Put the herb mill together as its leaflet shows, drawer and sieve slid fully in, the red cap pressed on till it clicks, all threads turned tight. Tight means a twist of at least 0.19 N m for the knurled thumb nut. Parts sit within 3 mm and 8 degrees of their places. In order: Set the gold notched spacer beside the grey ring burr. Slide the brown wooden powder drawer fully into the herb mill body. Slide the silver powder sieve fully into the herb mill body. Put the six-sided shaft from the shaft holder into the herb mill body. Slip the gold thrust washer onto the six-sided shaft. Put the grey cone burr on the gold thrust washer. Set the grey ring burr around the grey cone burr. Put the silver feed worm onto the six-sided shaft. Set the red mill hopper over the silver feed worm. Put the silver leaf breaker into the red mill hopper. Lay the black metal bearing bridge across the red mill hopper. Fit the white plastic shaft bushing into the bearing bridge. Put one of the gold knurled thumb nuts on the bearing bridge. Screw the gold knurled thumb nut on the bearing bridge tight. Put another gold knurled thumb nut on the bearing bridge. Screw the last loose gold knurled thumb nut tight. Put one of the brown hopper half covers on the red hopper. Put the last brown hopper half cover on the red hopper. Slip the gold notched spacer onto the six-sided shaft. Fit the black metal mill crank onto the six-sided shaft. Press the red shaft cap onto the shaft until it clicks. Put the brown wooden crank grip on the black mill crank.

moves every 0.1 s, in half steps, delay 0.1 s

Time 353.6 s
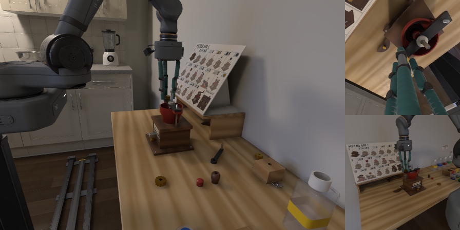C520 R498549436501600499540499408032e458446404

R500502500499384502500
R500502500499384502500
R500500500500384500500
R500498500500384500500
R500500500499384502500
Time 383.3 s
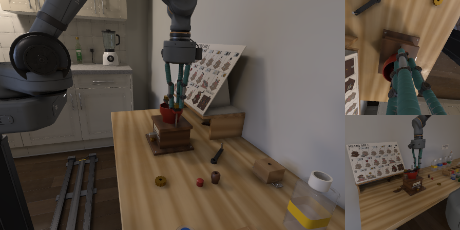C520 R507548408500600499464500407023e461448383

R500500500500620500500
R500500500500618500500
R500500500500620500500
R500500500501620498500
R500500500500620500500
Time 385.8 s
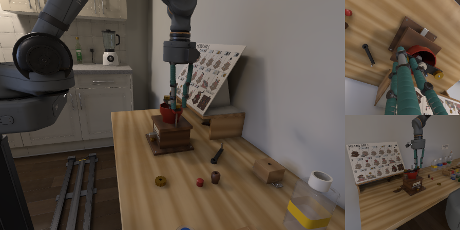C520 R507549408500600499401500486032e461448383

R500500500500380500500
R500500500500380500500
R500500500500382500500
R500500500500382500500
R500500500500382500500
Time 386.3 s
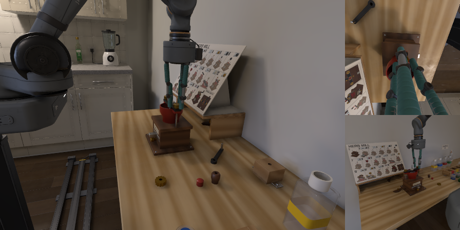C520 R507549408501600500469500405032e460448382

R500500500499382502500
R500500500499382502500
R500502500500380500500
R500500500500382500500
R500500500500382500500e501508494
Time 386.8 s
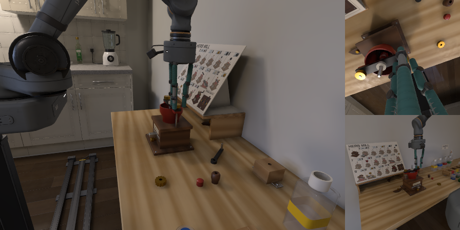C520 R507549408500600500572500430032e461449382

R502500501500382500500
R501500498500382500500
R500500500500382500500
R500500500500382500500
R498500499500382500500
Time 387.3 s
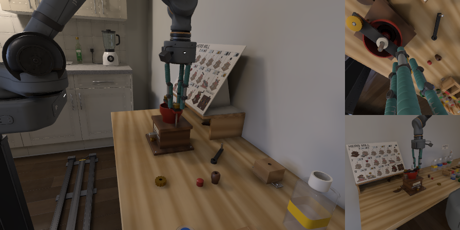C520 R507549408500600500594500534032e461450381

R500500500500382500500
R500500500498382499500
R500500500498390499481
R499500502500430500500
R500500500
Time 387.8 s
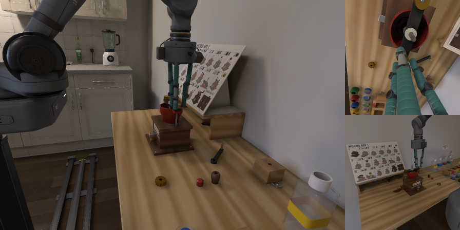C520 R507549408500600499513501599031e461450382

R501500498500496500500
R500500500
hold
R500500500500510500500
R500500500500550500500
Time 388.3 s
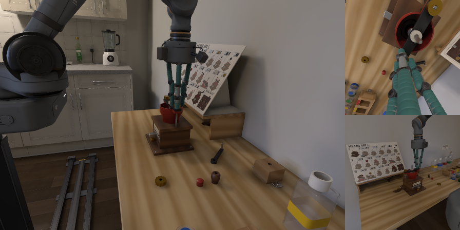C520 R507549408500600499502501600023e461450382

R500500500500594500500
R500500500500614500500e499504497
R500500500500620500500
R500500500500618500500
R500500500500620500500
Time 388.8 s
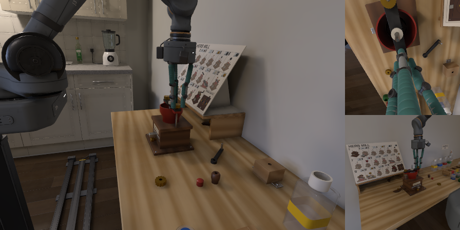C520 R507549408500600499574501568023e461450381

R500500500500618500500
R500500500500618500500
R500500500501618498500
R500500500501618498500
R500500500500620500500
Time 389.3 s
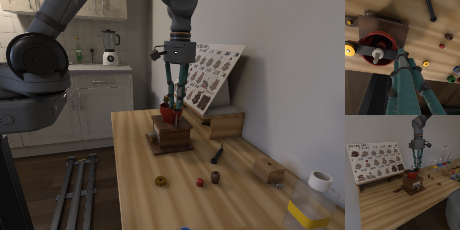C520 R507549408500600499593500464023e461449382

R500500500502618501500e502502496
R500500500502618501500
R500500500500620500500
R500500500500620500500
R500500500500620500500
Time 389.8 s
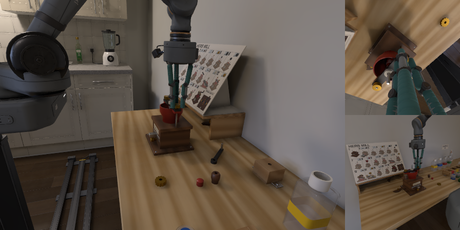C520 R507549408500600499508499400023e461449382

R500500500500618500500
R500500500500618500500
R500502500500620500500e499502497
R500502500500620500500
R500502500500618500500
